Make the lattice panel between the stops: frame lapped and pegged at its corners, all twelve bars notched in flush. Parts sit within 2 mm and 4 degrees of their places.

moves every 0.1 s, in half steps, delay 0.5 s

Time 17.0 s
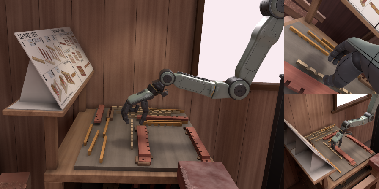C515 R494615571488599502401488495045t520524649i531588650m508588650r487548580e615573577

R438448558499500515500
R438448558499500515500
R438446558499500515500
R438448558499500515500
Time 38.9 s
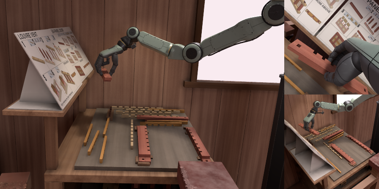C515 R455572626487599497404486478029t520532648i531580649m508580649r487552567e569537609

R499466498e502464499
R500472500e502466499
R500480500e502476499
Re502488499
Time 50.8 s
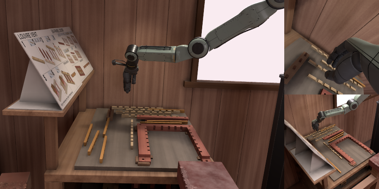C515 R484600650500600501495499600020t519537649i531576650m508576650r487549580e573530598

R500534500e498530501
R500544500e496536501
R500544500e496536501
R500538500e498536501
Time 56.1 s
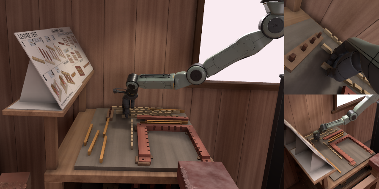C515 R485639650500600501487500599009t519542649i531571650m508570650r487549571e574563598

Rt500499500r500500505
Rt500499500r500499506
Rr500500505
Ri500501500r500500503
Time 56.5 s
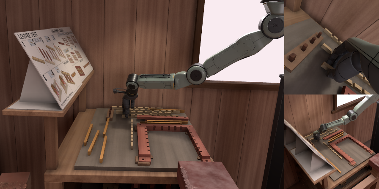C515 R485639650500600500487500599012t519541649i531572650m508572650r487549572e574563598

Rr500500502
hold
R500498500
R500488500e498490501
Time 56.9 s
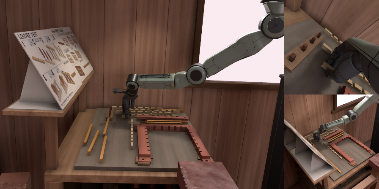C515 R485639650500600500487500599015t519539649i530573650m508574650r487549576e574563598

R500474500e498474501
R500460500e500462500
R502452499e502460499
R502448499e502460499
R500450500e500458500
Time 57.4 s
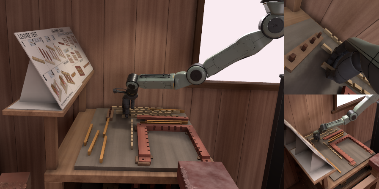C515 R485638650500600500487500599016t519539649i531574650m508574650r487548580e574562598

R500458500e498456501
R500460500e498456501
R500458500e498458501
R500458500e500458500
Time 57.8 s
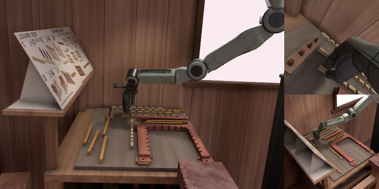C515 R485629650500600501487499599016t519539649i531574650m508574650r487548580e574554598

R502458499e500458500
R502462499e498454501
R500472500e494454502
R500486500e496474501
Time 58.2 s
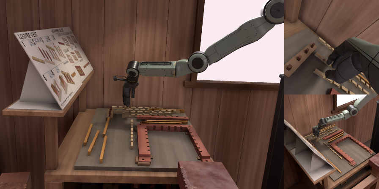C515 R484619650500600500487500599016t519539649i531574650m508574650r487548580e574544598

hold
hold
hold
hold
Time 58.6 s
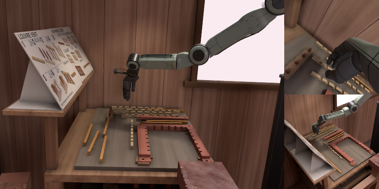C515 R485611650500600500487500599016t519539649i531574650m508574650r487548580e574537598

R524510496500502500500t500499500m501501500
R550522491t500495500i500504500m501504500
R571532486500504500500t500492500i500507500m500508500
R583534484500506500500t500490500i500510500m500510500
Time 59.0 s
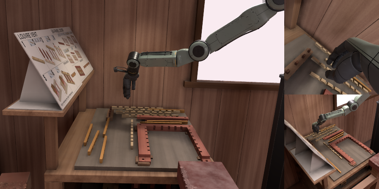C515 R485609650500600500487500599016t519539649i531574650m508574650r487548580e574533598

R590538483500506500500t500491500i500509500m500509500
R590540485499506498500i500506500m500506500
R588542484499506498500
R588540484499506498500
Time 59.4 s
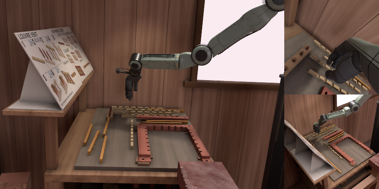C515 R490611649500600500488500599019t519537649i531575650m508575650r487548580e580540597

R586538485499506498500
R579536485500504500500
R564528488500504500500
R542518492
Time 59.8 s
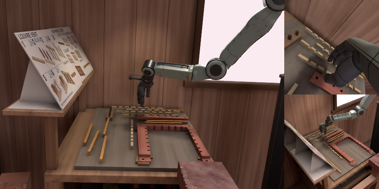C515 R509619646500600500492500600041t519527649i531586650m508586650r487548580e598556592

R520510497
hold
hold
hold
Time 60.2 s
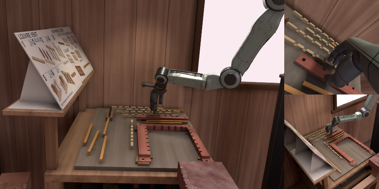C515 R530629642500600500497500600042t519526649i531587650m508587650r487548580e618566587

hold
R500514500
R499530498
R499532498
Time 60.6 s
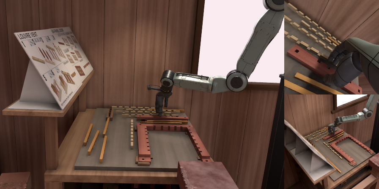C515 R533630642500600500498500600042t519526649i531587650m508587650r487548580e621567586

R500524500
R500514500
hold
hold
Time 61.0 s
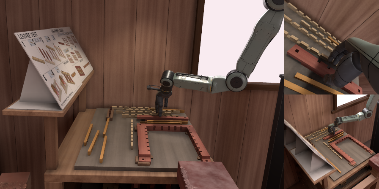C515 R533632642500600500498500600042t519526649i531587650m508587650r487548580e620567586

Rt501502500i500498500m500499500
Rt501506500i500495500m500495500
Ri500495500
Ri500494500m500495500
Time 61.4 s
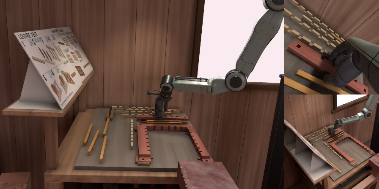C515 R533637642500600500498500600042t519526649i531587650m508587650r487548580e620566587

Rt500499500i500494500m500495500
Rt499500500i500499500m500499500
Rt501513497i499495498m500496498r500500498
Rt502527492i499490496m499491496r500500496
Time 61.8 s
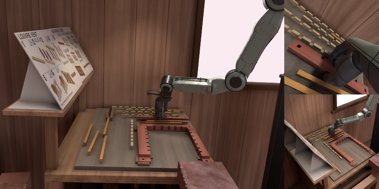C515 R533637642500600500498500600036t520529649i531584650m508584650r487548580e620566587

R502494499t504535488i498484495m499486494
R501470496t503532489r500500496
R500446487t503532489i498483495m500485494r500500497
R501436461r500500497
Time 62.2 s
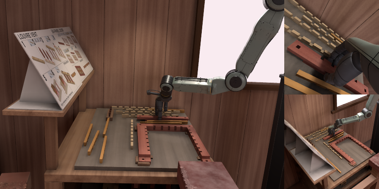C515 R533637642500600500498500600032t519530649i531581650m508581650r487548579e620566587

R503440431r500501497
R502460410
R500484398499500498500t504532489r500501497
R502498396499500496500
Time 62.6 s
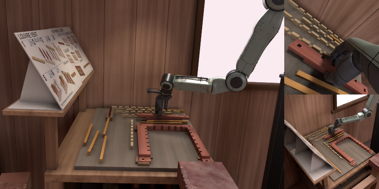C515 R533631640500600500498500600029t519533648i530581650m508581649r487548574e621567586

R502500396r500501497
R503500395
R503500393
R503500393r499502499
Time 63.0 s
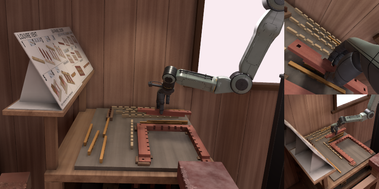C515 R534622622500600500498500600029t519533648i531580650m509581649r487549571e625568580

R501500394499498496500
R502502396
R502502396
R503500393
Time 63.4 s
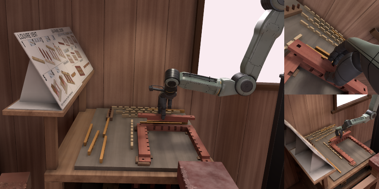C515 R535622602501600501498499600029t519533648i531580650m509581649r487550568e626569576

R503500393
R501500394
R502500396
R501500394
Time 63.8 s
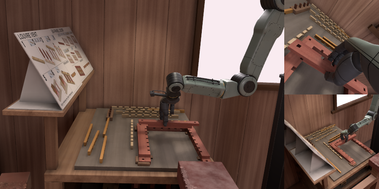C515 R536622579502600501497499600029t519533648i531580650m509581649r486552567e624568570

R502498396497498497500
R502498396
R503502395499500498500
R503514399499500498500
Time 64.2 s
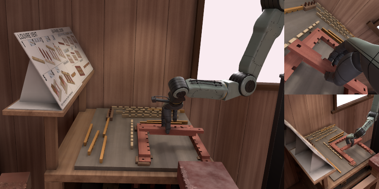C515 R537622555502600501497499600029t519533648i531580650m509581649r486552567e619566563

R502526410
R500534441
R501536472
R501522491
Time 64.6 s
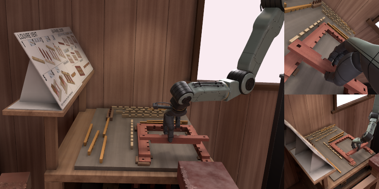C515 R538622532503600501496500600029t520533648i531580650m509581649r486552567e613561552

hold
hold
R501500502t505532489
R498502501
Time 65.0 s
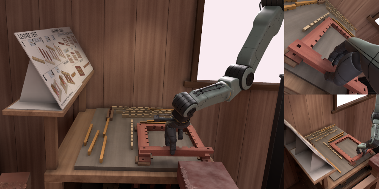C515 R538630515503600501496499600029t520533648i531580650m509581649r486552567e606553538

R498506501499502498500
R497512499501502496500
R497514499501502496500
R497512499
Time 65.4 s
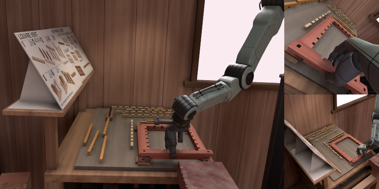C515 R539631515503600500496500600029t520533648i531580650m509581649r486552567e606553538

R498510501
R496504501
R498502501
R500504500499500503500
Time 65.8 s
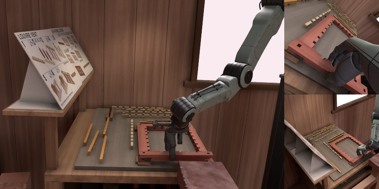C515 R538633515505600500497500600029t520533648i531580650m509581649r486552567e604551537

R501504502499500504500
R501504504
R501502504501500502500
hold
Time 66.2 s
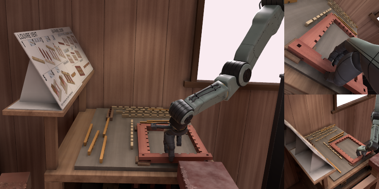C515 R538635515506600500498500600029t520533648i531580650m509581649r486552567e602549536

hold
hold
R500504500499500503500
R502508499499500504500
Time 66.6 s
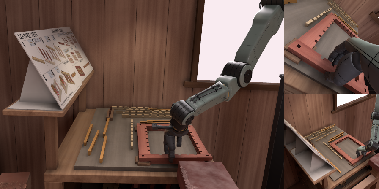C515 R538636515504600500498500600029t520533648i531580650m509581649r486552567e603550537

R503506501499500504500
R500504500t504525493i498487497m499488496
Rt501509498i499496499m499496499
R500500500t500499500i500501500m500501500
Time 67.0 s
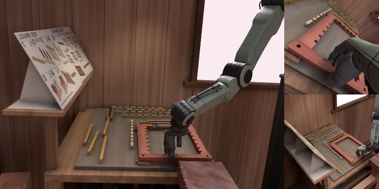C515 R538636515503600500497500600029t520533648i531580650m509581649r486552567e603551537

hold
Ri500501500
Rt501500500i500501500m500501500
Rt500498500i500503500m500503500
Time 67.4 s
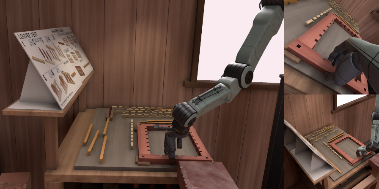C515 R538637515501600500497500600030t520532648i531581650m509581649r486552567e605551537

Rt500494500i500505500m500506500r500498503
Ri500504500r500499506
Rt500497500i500501500m500501500r501499506
Rr501499507
Rm499499500r500499506
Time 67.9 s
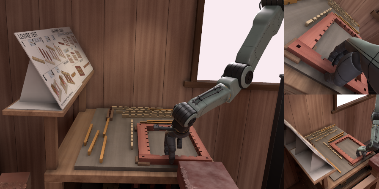C515 R538637515501600500497501600034t520530648i531583650m509583649r486552567e605552537

Rr500498505
hold
hold
R500478500r500500501
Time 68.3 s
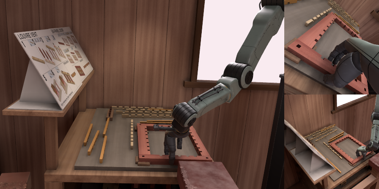C515 R538637515501600499497501600043t520525648i531586650m509587649r487550574e605552537

R500454500
R501440502
R501434502
R500444500
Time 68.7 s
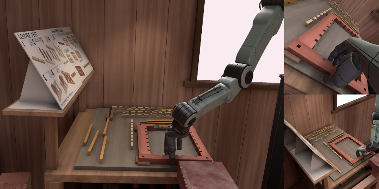C515 R538637515501600499497501600043t520525648i531586650m508587649r487548579e605552537

R502464499
R500482500
hold
hold
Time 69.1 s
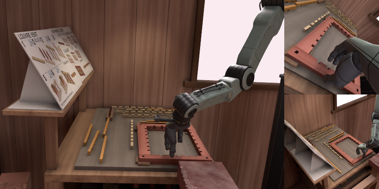C515 R538627515500600499497501600043t520525648i531586650m508587649r486549580e607554539

hold
Rt500499501i500502501m500499500
Rt500491502i498512502m499490496
Rt499478502i495524502m499475476
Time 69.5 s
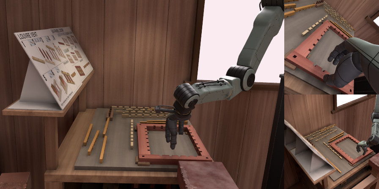C515 R538620515501600499497501600043t520525648i531586650m508587649r486549580e608555540

Rt500469499i492530499m500468454
Rt500473498i493525497m501478449
Rt501483497i494515496m501492467
Rt500492498m501498489
Ri498502499m500500496
hold
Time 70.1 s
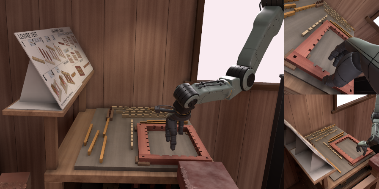C515 R538620515501600500497501600052t519515651i529599652m507574642r486549580e608555540

R501500502t500504501i499499500
R493496515501494502500t500509502i499495501
R480490534501488502500t500512501i500493500
R468484554503480503500t500512500i500493499
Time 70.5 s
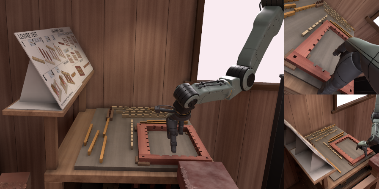C515 R538620515501600500497501600081t520488648i520623649m508552592r486549580e608555540

R457480572504474505500t500510500i500494499
R451476583503472508500t500509500i500493500
R449474586503470508500t500510500i500492500
R449474586503470508500t500511500i500490500
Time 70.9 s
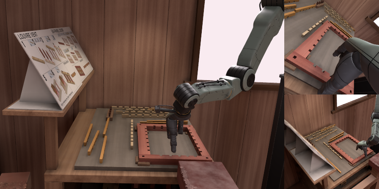C515 R536619518500600500494500600072t520493649i519616651m508552590r486549580e609556543

R448476588503470508500t500510500i500490500
R448476588503470509500t500510500i500490500
R448474588501470510500t500509500i500489500
R448474588501470508500t500509500i500489500
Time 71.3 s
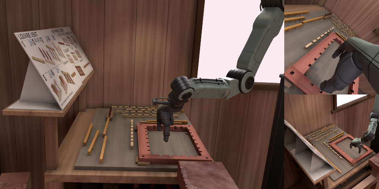C515 R528615531497600501478498597057t520505649i519609650m508552590r486549580e612560550

R448474588501468508500t500509500i501489500
R448476586499468509500t500509500i501489500
R446474587499470509500t500510500i500494500
R446474589500470511500t500504500i500494500
